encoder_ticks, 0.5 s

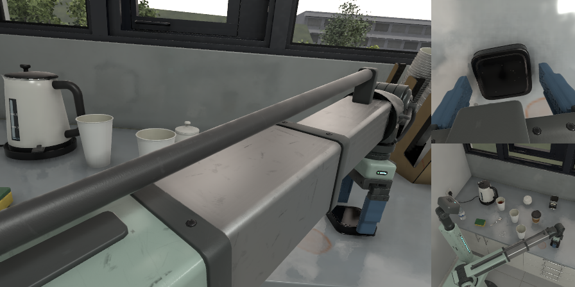R joints -47 98 146 161 0 -98 47, 600 580 31, 0 0 -100, 0 -100 0, 94. Camera 314 127 312, 0 94 -34, 100 2 7
1519,3160,146,161,2048,936,2578,94

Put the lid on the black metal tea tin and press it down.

1519,3148,145,160,2048,948,2578,54
